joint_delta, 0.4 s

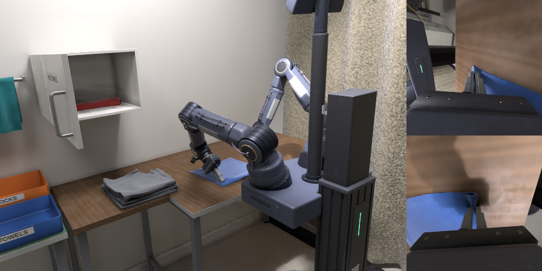R joints -12 51 -1 118 -67 21 -19, 398 -109 18, 9 1 -100, -99 -7 -10, 8. L joints 9 75 18 70 -23 89 -61, 404 125 23, -75 -6 -66, 66 4 -75, 3. Torso joints 538. Base. Camera -726 942 665, 81 -52 -28, -55 -83 -6

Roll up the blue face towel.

R501502499499500499500499 L499505500489501507497512 B500500500
